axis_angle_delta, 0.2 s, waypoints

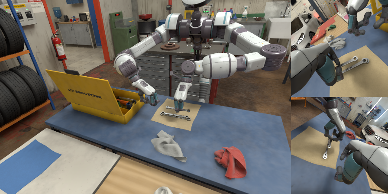R 796 -107 98, -1 1 -100, 20 98 1, 14, tips 24 34 133, 26 82 135, 8 54 93. L 734 64 61, 0 0 -100, -100 -10 0, 0, tips 25 -43 133, 27 -71 135, 8 -56 84. Base. Camera 1564 294 668, -76 -41 -51, -44 89 -7

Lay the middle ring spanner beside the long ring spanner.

right position: 0.6 -0.9 0.1; rotation: -0.03 -0.01 1.00 7.3; gripper: 1.4; thumb: 0.0 0.0 0.0; index: 0.0 0.0 0.0; middle: 0.0 0.0 0.1
left position: 0.2 -1.2 -1.3; rotation: -0.15 0.63 -0.76 0.2; gripper: 0.0; thumb: 0.0 -0.4 -0.1; index: 0.0 0.4 -0.2; middle: 0.0 0.0 0.0
base: 0.0 0.0 0.0
